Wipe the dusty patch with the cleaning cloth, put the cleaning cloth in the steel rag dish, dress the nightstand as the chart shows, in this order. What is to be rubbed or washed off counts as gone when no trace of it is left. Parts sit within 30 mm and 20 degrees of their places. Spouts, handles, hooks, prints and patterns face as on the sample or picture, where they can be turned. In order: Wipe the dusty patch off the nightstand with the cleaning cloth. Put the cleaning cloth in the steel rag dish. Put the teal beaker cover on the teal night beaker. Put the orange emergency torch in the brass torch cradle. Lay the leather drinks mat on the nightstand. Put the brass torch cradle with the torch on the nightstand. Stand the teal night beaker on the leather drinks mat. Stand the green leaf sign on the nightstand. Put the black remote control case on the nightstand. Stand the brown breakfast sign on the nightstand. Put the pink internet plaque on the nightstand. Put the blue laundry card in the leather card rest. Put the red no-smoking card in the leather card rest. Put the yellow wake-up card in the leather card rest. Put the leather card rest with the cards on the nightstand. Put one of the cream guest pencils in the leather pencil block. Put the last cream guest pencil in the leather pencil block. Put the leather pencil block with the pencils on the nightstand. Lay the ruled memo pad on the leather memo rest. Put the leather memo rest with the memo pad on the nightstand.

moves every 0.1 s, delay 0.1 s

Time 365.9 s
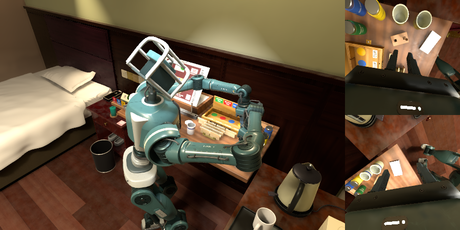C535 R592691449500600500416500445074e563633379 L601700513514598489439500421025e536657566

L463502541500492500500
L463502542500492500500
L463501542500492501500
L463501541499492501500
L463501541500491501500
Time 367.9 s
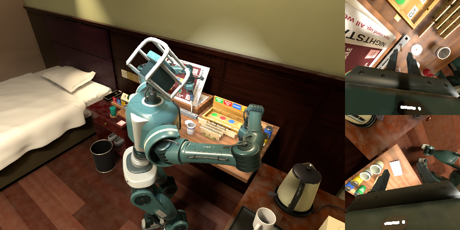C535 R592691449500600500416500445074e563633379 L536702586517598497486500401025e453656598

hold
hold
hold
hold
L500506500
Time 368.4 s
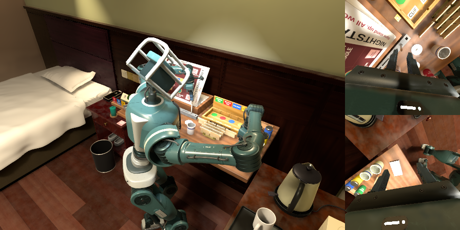C535 R592691449500600500416500445074e563633379 L536702586517598497486500401025e453656598

L500513501
L501522501
L502528501
L502531500
L502529499
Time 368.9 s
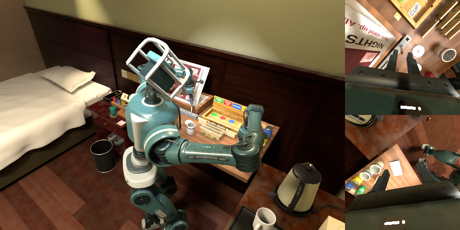C535 R592691449500600500416500445074e563633379 L537713586517599497486500401025e453656598

L502522499
L501515500
L501508500
hold
hold
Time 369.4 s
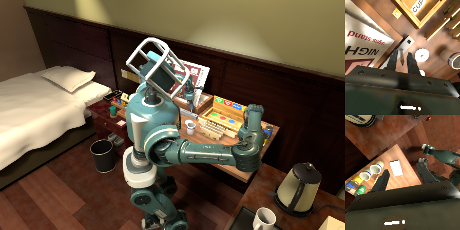C535 R592691449500600500416500445074e563633379 L537721586517598497486500401025e455657599

L500500500500500500475
hold
hold
hold
hold
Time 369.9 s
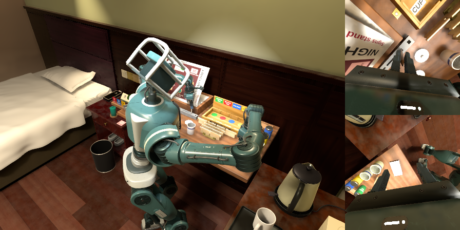C535 R592691449500600500416500445074e563633379 L537721586517598497486500401008e455657599

hold
hold
hold
L500493500
L500486500
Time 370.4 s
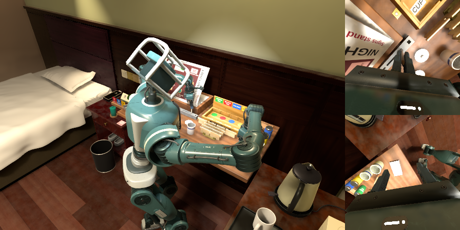C535 R592691449500600500416500445074e563633379 L537720586517598497486500401008e455657599

L500476500
L501470500
L503469497
L507472493
L514482486
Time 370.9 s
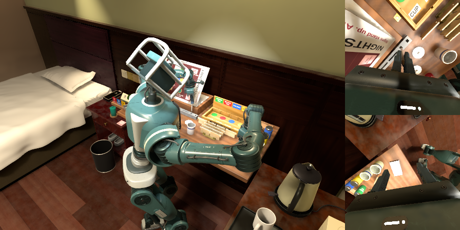C535 R592691449500600500416500445074e563633379 L538707585517598497486500401008e456656599

L523491478
L531497470500501500500e541504506
L537499464e550502503
L540500462500501500500e554502499
L540501461e555503495
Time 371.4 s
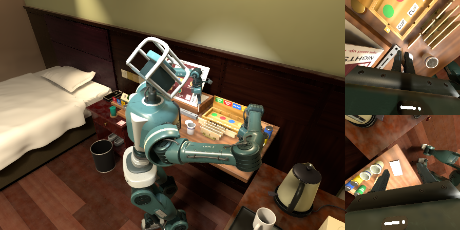C535 R592691449500600500416500445074e563633379 L555703569517599497485500401008e478658600

L539501461500501499500e553503491
L539500462500501499500e552501487
L540500462
L539500461500501500500
L539500461500502500500
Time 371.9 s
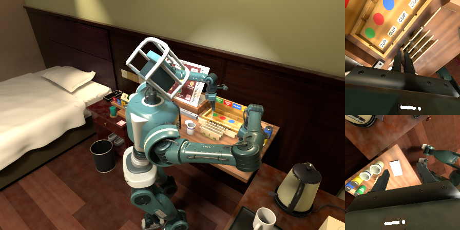C535 R592691449500600500416500445074e563633379 L576703548516599497483500401008e506659592

L539500462
L539500462500501499500
L539500462500501499500
L539500462
L539501462500501499500
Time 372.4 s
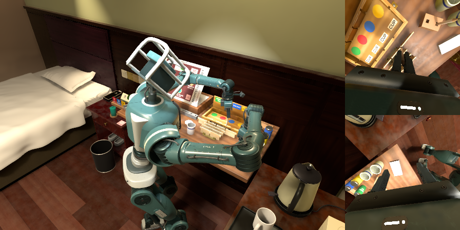C535 R592691449500600500416500445074e563633379 L597703528516599497481500402008e529659575

L539501462
L537501464500501499500
L530503471
L522506480500501499500
L513510489
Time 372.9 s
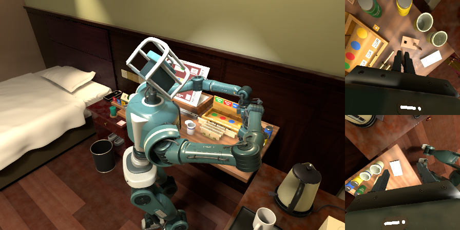C535 R592691449500600500416500445074e563633379 L614705511517599497479500402008e543658554

L506512495
L501508499
hold
hold
hold
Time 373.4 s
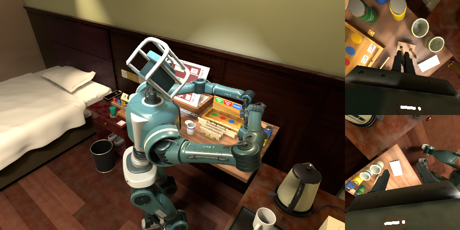C535 R592691449500600500416500445074e563633379 L615708510517598497479500402008e543660553

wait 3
L501501501500500501500
L502502501
L502504500
L501506500
L500508500
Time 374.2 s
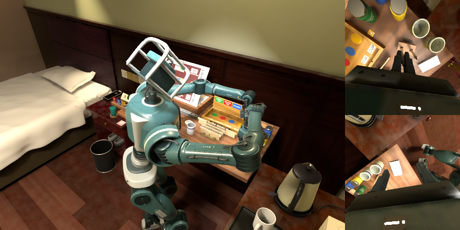C535 R592691449500600500416500445074e563633379 L616709510516599497479500402008e544661552

L500509500
L500509500
L500508500
L500505500
hold
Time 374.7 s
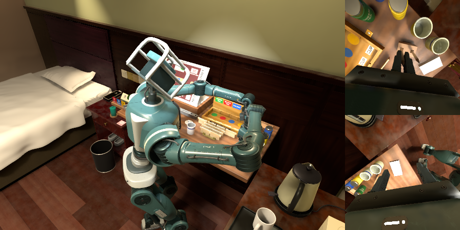C535 R592691449500600500416500445074e563633379 L616714510516599497479500402008e543663552

hold
L500504500
L500508500
L500512500
L500514500
L500513500
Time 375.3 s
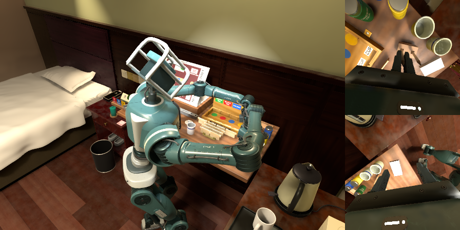C535 R592691449500600500416500445074e563633379 L616718510516599497479500402008e543665552

L500510500500500500518
L500506500
hold
hold
L500499500
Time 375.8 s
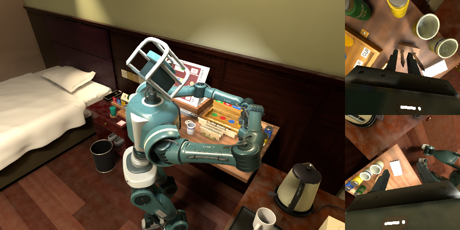C535 R592691449500600500416500445074e563633379 L616721510516599496479500402026e543666552

L499494500
L499487500
L499476500
L498467501
L497461501
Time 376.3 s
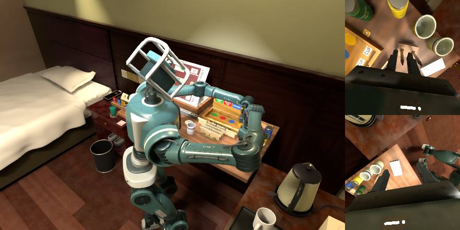C535 R592691449500600500416500445074e563633379 L615712510516599496479500402026e543662553

L497461501
L499463500499500498500
L500466499499500496540
L497472497499500495540
L494478494499500494540
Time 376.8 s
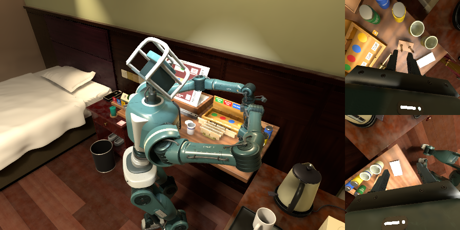C535 R592691449500600500416500445074e563633379 L614694510520598496479500402032e542653555

L492490492499500495540
L492503492499500495540
L493521493498500494535
L495534495498500493500
L498541497498500492500
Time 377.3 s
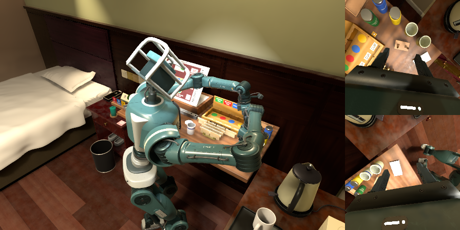C535 R592691449500600500416500445074e563633379 L610698506532594493479500402082e539657561

L500540498498500492500
L500530499499500494500
L500519499499500496500
hold
L500503500
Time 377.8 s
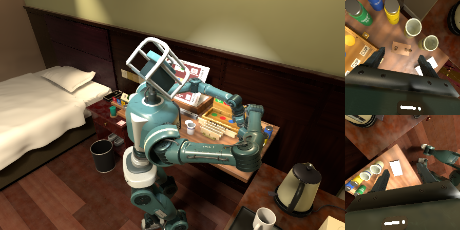C535 R592691449500600500416500445074e563633379 L610711506541591491479500402090e536665565

hold
hold
hold
L501505500
L503511500
L505522499e502505496
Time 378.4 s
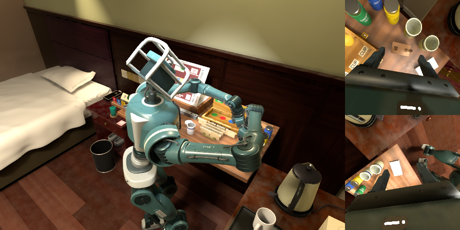C535 R592691449500600500416500445074e563633379 L611713506541591491480500402090e536666565

L506529499e502508495
L506532499e502514493
L505531499
L505529499
L505527499
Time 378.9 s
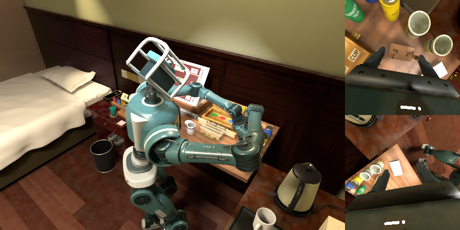C535 R592691449500600500416500445074e563633379 L614728505541591491479499402090e537673561

L504521500
L502514500
L501507499
L501502499501500500500
hold
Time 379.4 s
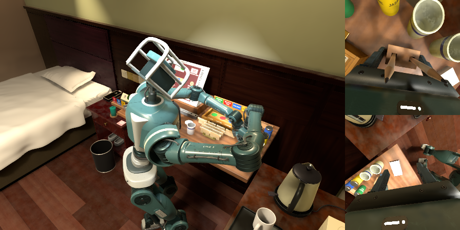C535 R592691449500600500416500445074e563633379 L615737505541591491479500402090e538676559

hold
hold
L500500501500500500460
L500500501500500500460
L500500500500500500460
